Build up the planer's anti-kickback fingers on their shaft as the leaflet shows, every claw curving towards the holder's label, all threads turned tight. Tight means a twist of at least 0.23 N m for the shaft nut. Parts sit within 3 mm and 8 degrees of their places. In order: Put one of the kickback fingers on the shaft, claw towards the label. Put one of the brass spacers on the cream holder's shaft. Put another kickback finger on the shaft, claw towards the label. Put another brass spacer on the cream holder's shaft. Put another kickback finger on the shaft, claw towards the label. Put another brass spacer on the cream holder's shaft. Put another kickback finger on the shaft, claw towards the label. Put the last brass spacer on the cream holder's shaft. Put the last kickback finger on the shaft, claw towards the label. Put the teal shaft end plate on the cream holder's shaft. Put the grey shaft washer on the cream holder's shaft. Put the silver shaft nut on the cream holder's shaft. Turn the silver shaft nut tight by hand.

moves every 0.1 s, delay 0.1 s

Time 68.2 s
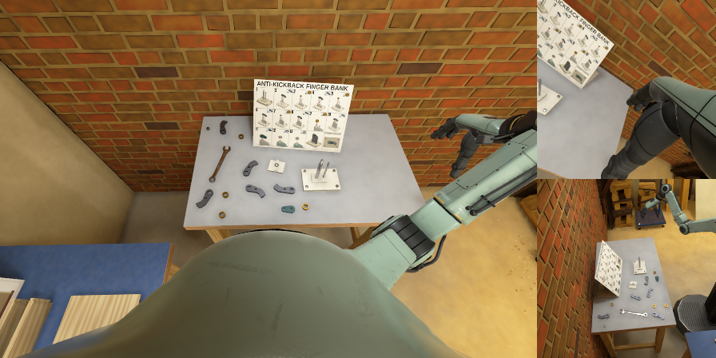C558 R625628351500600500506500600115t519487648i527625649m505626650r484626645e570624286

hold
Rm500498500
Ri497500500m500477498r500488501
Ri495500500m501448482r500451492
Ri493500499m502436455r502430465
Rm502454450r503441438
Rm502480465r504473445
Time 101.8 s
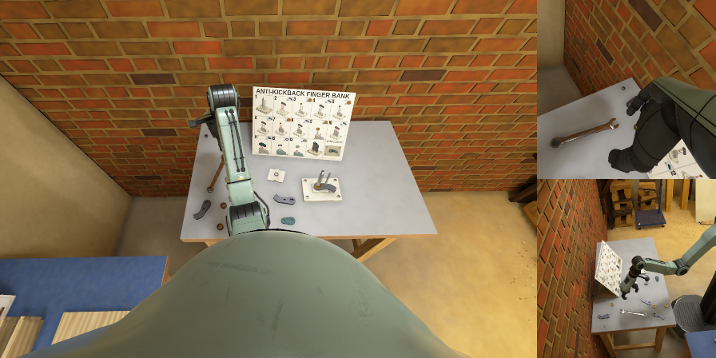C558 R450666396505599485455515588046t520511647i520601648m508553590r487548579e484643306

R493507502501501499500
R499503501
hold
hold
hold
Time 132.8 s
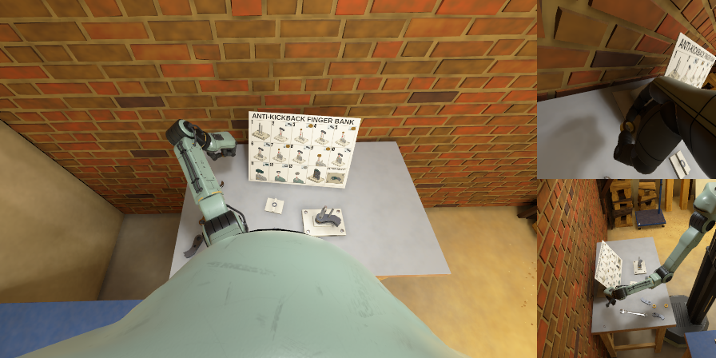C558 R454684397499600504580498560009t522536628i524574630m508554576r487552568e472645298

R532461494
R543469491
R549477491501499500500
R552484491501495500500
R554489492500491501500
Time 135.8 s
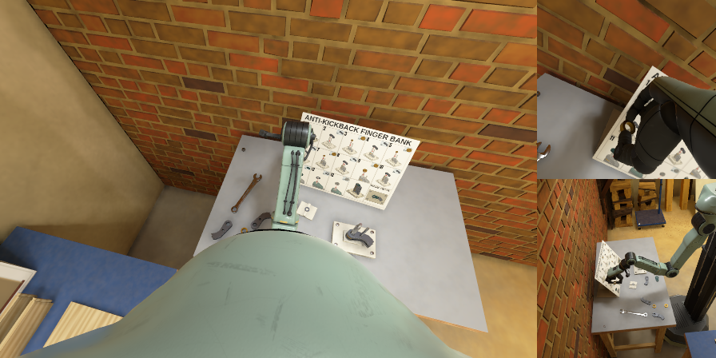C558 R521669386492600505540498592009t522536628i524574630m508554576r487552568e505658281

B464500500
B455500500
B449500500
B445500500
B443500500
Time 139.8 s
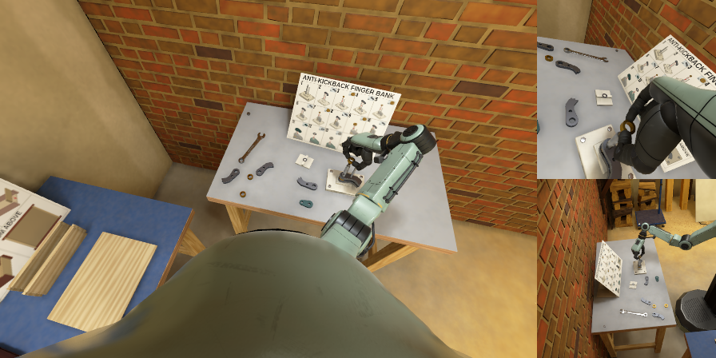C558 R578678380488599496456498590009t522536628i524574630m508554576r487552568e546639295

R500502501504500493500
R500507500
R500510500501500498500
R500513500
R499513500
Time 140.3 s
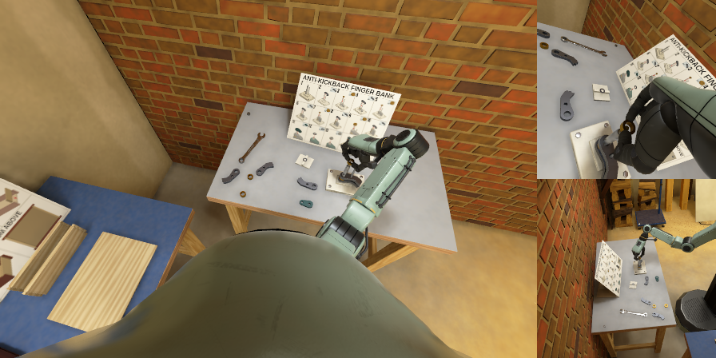C558 R578682380496600500456498590009t522536628i524574630m508554576r487552568e542642292

R499513500
R500512501500500500500
R500514500499500502500
R501515500498500504500
R501520501497500507500
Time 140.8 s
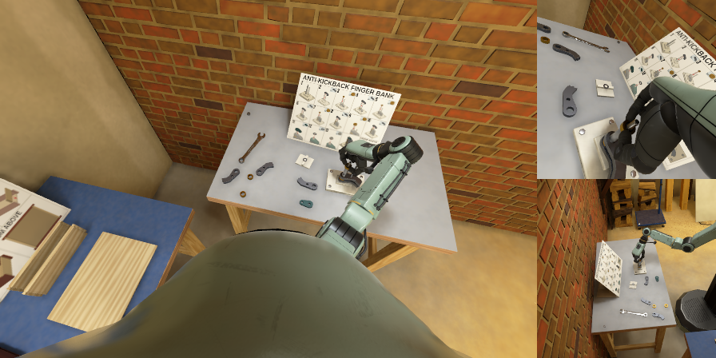C558 R578689380494600499456498590009t522536628i524575630m508554576r487552568e542643292

R502524501496500509500
R502522500496500508500
R501518500497500506500
R500514500498500504500
R500511500
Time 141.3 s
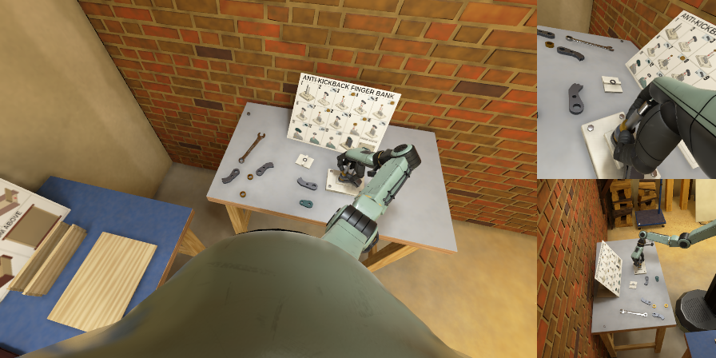C558 R578700380480598492456498590009t523536628i524574630m508554576r487552568e549635297

R500506500
R500502500
Ri502493496
hold
Rt501506498i501494497
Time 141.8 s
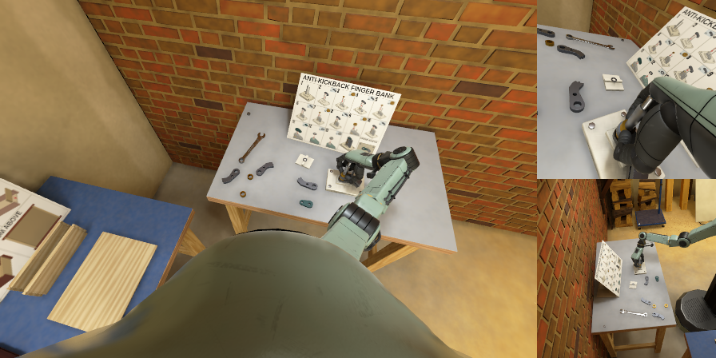C558 R578703380479597492456498590009t523536628i525574630m508554576r487552568e550634298

Rt500502499i500497499
R500500500t500499500i499500500
Ri500501500
R500499500t500499500i500501500
Rt500499500i500501500
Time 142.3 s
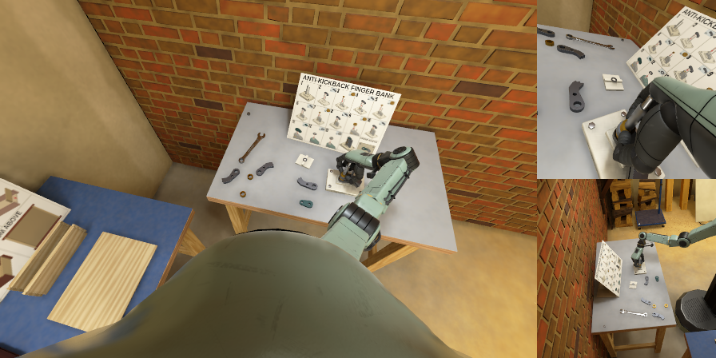C558 R578702380479597492456498590011t523535628i524576630m508554576r487552568e550634298

R500499500t500497500i500502500
Rt500496500i500503500
Rt500498500
R500499500i499502500m500499506r500498505
R500493500t500499500i499503500m500500507r500497508
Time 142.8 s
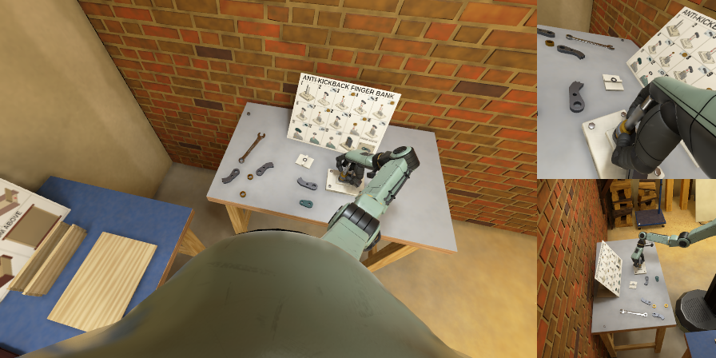C558 R578702380479597492456498590016t523532628i524579630m508554577r487551569e550634298

R500484500m500500507r500497508
R500473500m499500507r500499506
R499463500r500500504
R499458500m500499504
R498457500m500499502r500500502
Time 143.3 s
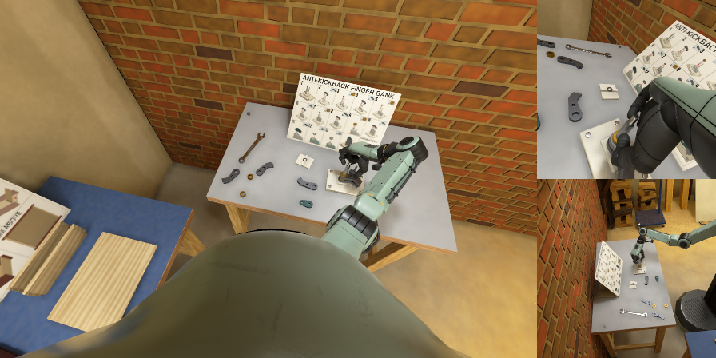C558 R578688380480598493456498590018t523530628i523582630m508553588r487548578e549635297

R485463504500498500500
R468472508500496498500m500500501
R454487511500495497500
R447499513501494497500
R446509513501494497500
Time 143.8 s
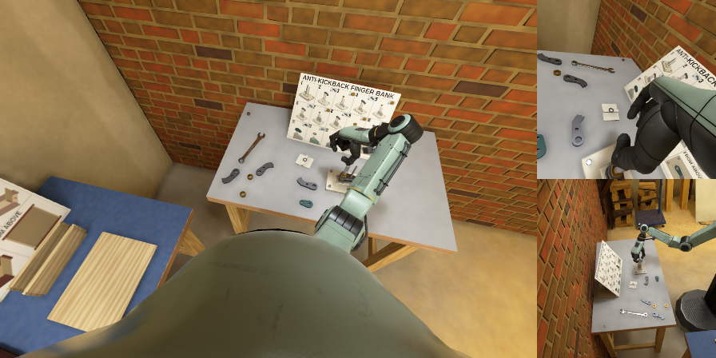C558 R563674384484598492451499587018t523530628i523582630m508552589r487548580e542638298

R448515513501495497500
R449519513501495497500
R449521512501494497500
R450522512502494497500
R451523512502495497500
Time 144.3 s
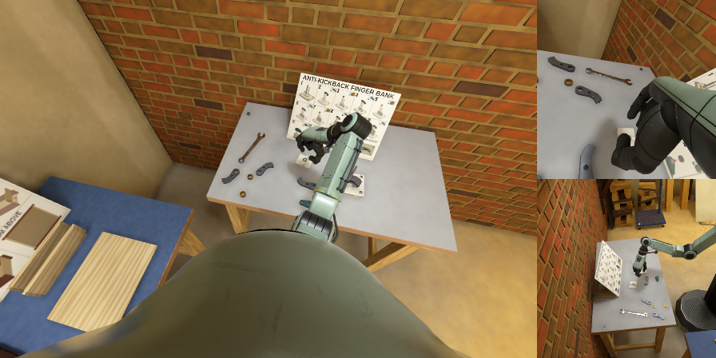C558 R535683392491599493442501582018t523530628i523582630m508552589r487548580e527645298

R451525512502495497500
R452525512502495497500
R454527511502495497500
R456529510503495497500
R461529509503495497500
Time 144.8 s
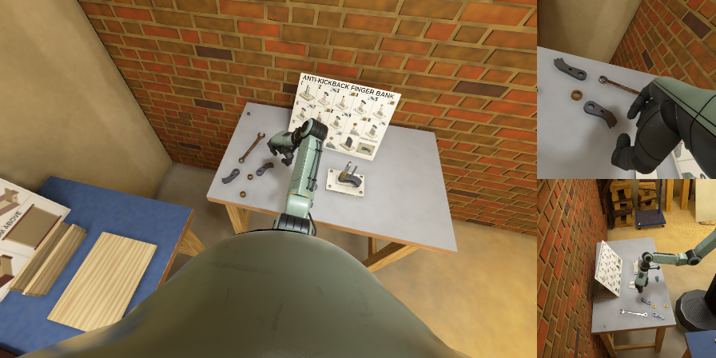C558 R507699399499600495434503575018t523530628i523582630m508552589r487548580e512649299

R469529507502496497500
R481525505502497498500
R491519503
R498511501
hold
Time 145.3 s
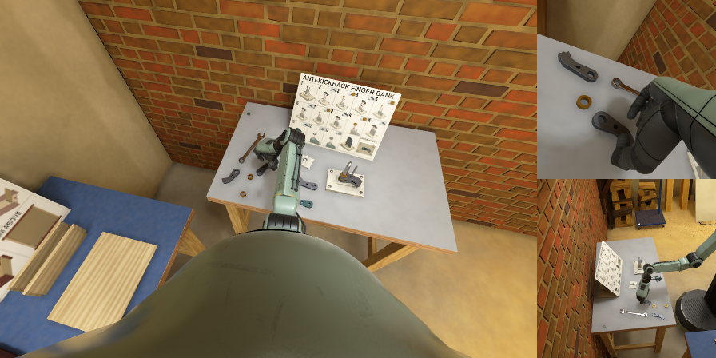C558 R497711401503600497430504572018t523530628i523582630m508552589r487548580e508649300

hold
hold
R497506500
R494511501500499500500
R495513501
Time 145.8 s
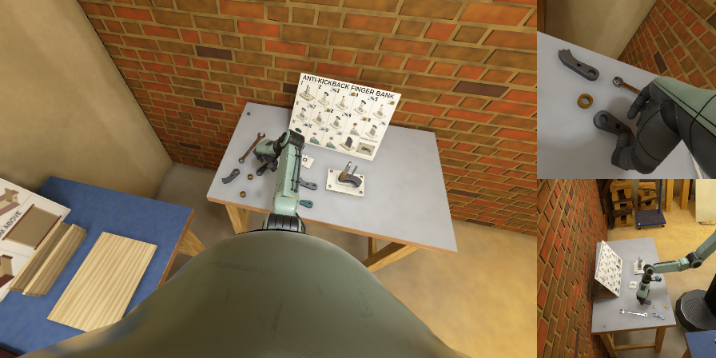C558 R496713401502600497430504572018t523530628i523582630m508552589r487548580e508649300

R497511501
R499511500
R500509499
R500505499
hold
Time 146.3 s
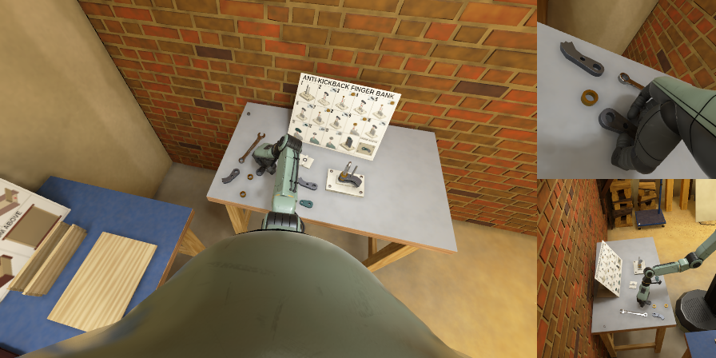C558 R495718402502600498430503571017t523530628i523582630m508552589r487548580e507648301

hold
Rt499503500i500497501
R501501500t499505500i500496501
hold
R501501499t500501500i500495500
R500501499t500497500i500495500
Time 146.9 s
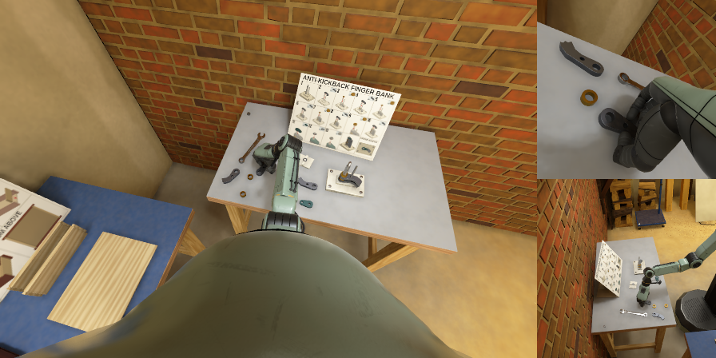C558 R495718402502600498430503571011t522534629i523578630m508552589r487548580e507648301

hold
Ri500496500
Ri500496500
Ri500501500
Rt501504499i501498499m500500499r500500499
Rt501509497i501493497m500500496r500500497
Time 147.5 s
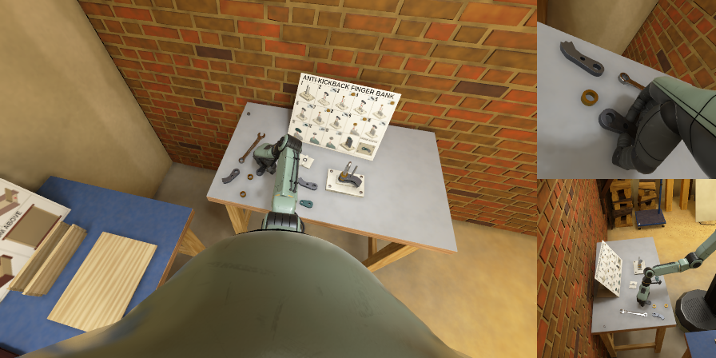C558 R495718402502600498430503571012t522531629i524573630m508552589r487548580e507648301

Rt501514495i502488494r500500496
Rt501513495i502488494m500500496
Rt501514494i503486493m500500496r500500496
Rt501514494m500500496
Ri503485493m500500496r500500497
